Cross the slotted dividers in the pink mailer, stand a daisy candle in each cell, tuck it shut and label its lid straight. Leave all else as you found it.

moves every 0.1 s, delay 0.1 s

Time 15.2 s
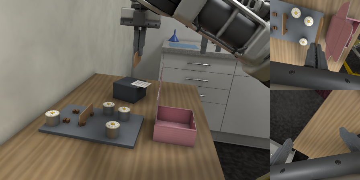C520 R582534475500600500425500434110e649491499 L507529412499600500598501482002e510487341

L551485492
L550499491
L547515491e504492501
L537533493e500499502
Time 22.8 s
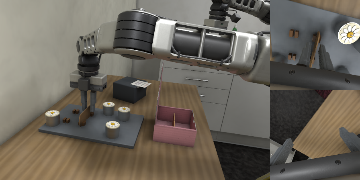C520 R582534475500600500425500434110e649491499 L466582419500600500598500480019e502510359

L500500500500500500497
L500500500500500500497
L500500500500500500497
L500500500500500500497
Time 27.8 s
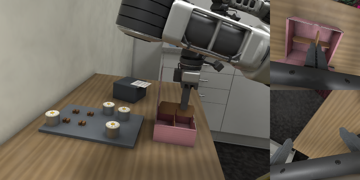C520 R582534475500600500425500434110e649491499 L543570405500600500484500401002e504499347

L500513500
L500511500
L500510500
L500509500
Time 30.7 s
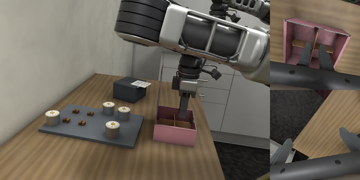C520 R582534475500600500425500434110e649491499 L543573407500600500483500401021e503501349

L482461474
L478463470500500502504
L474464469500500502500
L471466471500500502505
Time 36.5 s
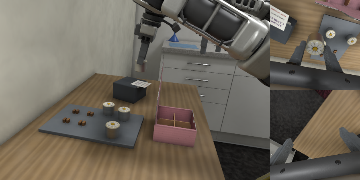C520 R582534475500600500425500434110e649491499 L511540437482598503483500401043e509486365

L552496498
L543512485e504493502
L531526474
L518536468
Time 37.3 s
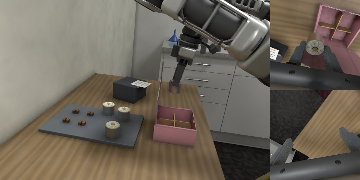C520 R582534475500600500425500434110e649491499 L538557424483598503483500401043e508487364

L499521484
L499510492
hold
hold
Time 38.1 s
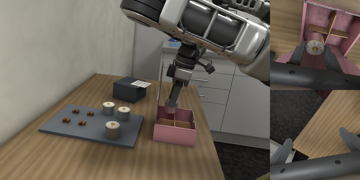C520 R582534475500600500425500434110e649491499 L535570417483598503483500401043e505494359

L498523502
L499520502
L500516501
L500513500e500503505
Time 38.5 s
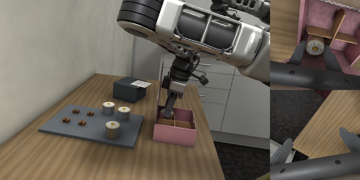C520 R582534475500600500425500434110e649491499 L533580417483599503484500401043e503500361

L500507500
hold
hold
L500501499500500500503
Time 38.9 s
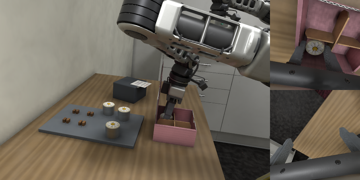C520 R582534475500600500425500434110e649491499 L533584418483598503484500401043e503500363

hold
L500499500
L501491500
L502481499
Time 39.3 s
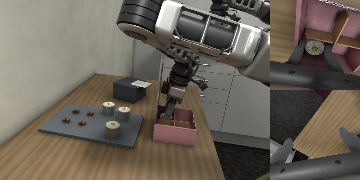C520 R582534475500600500425500434110e649491499 L533584417483598503484500401046e503500362

L503474499
L504471500
L505468504499499500500
L506464510499496500503
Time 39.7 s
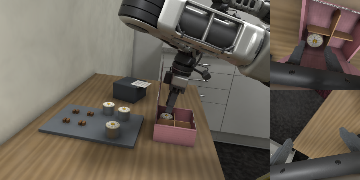C520 R582534475500600500425500434110e649491499 L534573417483598503484500401046e504496360

L507462520500492500500e511477516
L508463529500489500506e514476525
L504464534500487500500e515479527
L497466535500486500503
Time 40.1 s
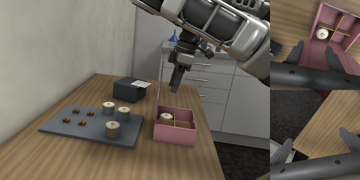C520 R582534475500600500425500434110e649491499 L537557425483598501494500400052e508487366

L482473531500485500500
L467482524500485500503
L457498512500486500500
L454511500501487500500
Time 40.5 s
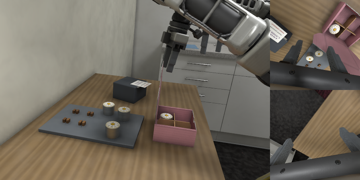C520 R582534475500600500425500434110e649491499 L529545438483599496517499401058e512483373

L457522489501487500500
L461528483500486501505e490513482
L466533479500486501500e491513481
L470534477500486501500
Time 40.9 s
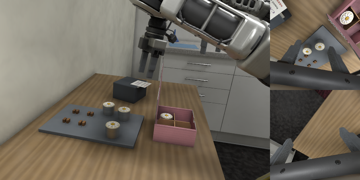C520 R582534475500600500425500434110e649491499 L511554434484599493537500407063e508489367

L473533476500488500500
L476531478500489500503
L483524483500492500500
L489516488500495500500
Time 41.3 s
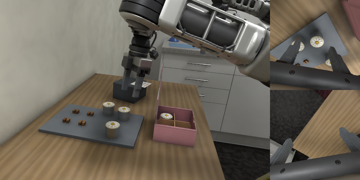C520 R582534475500600500425500434110e649491499 L499568423486599491554500416066e504496359

L494508494500497501500
hold
L500500500500500500500
hold
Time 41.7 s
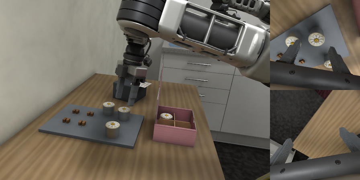C520 R582534475500600500425500434110e649491499 L496572420486598490558500419066e504498356

L500501500500500500495
L501509500
L502518499500500500497
L501521499
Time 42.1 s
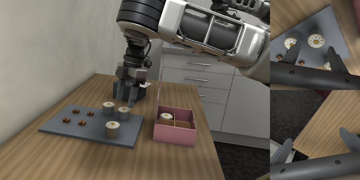C520 R582534475500600500425500434110e649491499 L496575420486598490558500419058e504499357

L501518500e497513501
L500510500
hold
hold
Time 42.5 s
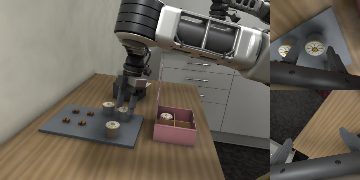C520 R582534475500600500425500434110e649491499 L496581420486598490558500419058e503503357

L500500500500500500483
hold
hold
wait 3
L500490500
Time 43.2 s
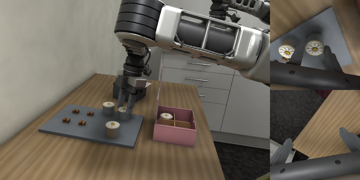C520 R582534475500600500425500434110e649491499 L496581420486598490558500419043e503503357

L501478501
L504467506500502500500
L510461512500503500500
L517462522500507500500
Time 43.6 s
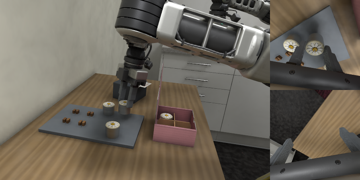C520 R582534475500600500425500434110e649491499 L497573421486598490557500418043e503500356

L522467530500510500500
L525470533500511500500
L527471533500512500500e512483531
L530472531500513500500e514483530
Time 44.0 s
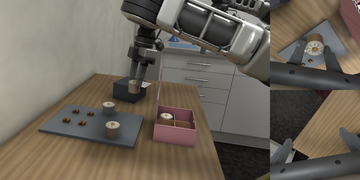C520 R582534475500600500425500434110e649491499 L505558433485598492546500411043e506494366

L533474528500513500500e514485527
L539479520500513500500e514486522
L545485510500512500500
L545496495500511500500
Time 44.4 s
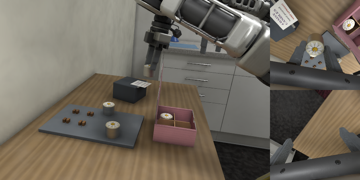C520 R582534475500600500425500434110e649491499 L520547445483598495528500404043e511487378

L542507482500511500500
L533516471500512500500
L525522465500513499500
L518526461500513499500
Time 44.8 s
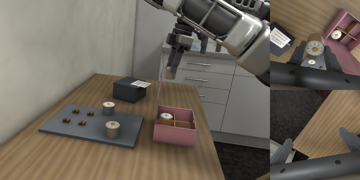C520 R582534475500600500425500434110e649491499 L538549440482598498510500401043e512485379

L513528460500512499500e490508480
L510528461500511499500
L508525464500510500500
L505520472499507500500
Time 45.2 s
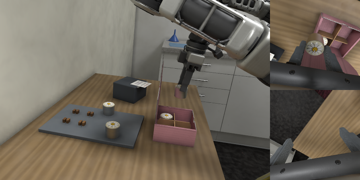C520 R582534475500600500425500434110e649491499 L545560423483598502492500400043e508489370

L503513482499505500500
L502506491
L501502497
hold
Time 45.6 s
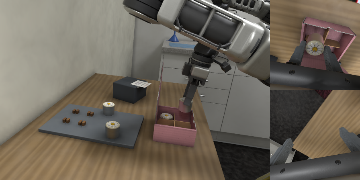C520 R582534475500600500425500434110e649491499 L547567414483598503483500401043e506492366

hold
L500510501
L500520501
L500524501
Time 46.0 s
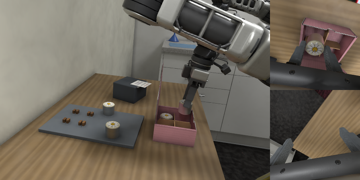C520 R582534475500600500425500434110e649491499 L547570415483598503483500401043e506493366

L500524500
L500522501e499509508
L500518501
L501515501
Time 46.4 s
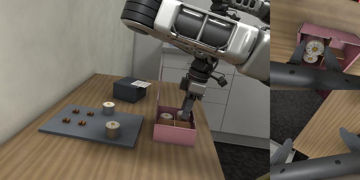C520 R582534475500600500425500434110e649491499 L547580415483598503484500401043e505499370

L501512499
L500506499
L500502500
hold
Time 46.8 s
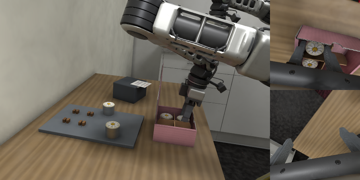C520 R582534475500600500425500434110e649491499 L548584415483598503484500401043e505501372

hold
L500500500500500500503
hold
L500495500
L502486500
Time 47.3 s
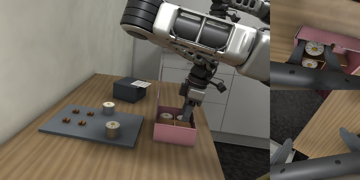C520 R582534475500600500425500434110e649491499 L548584415483598503484500401046e505501372

L503478499
L503473498
L502469502
L500464509e505480494
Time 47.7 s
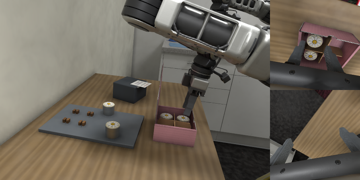C520 R582534475500600500425500434110e649491499 L549573415483598503484500401046e505497370

L496463519500500500503e507479498
L491465529e507483503
L486467535e507488507
L483467537e507490509
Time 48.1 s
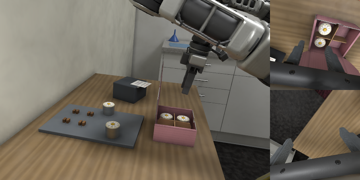C520 R582534475500600500425500434110e649491499 L545558424483598503483500401049e508489369

L477471535500500500505e505493508
L469476531e502498505
L461485524e499502499
L454496516
